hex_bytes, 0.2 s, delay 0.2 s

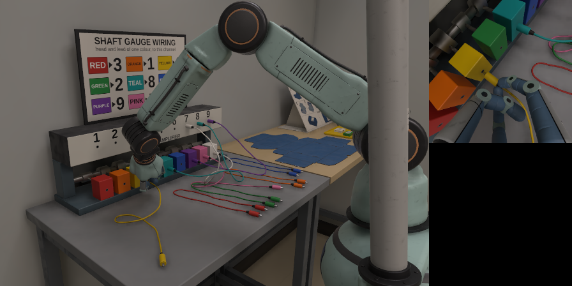R -200 393 948, -9 75 65, 78 45 -43, 14, tips 0 28 101, 8 -1 141, -9 0 142. Base. Camera 1295, 0 27 96, 100 -1 0

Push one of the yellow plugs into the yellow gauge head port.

7FD7ED805800800800FFF800800800800800800800800800800800800
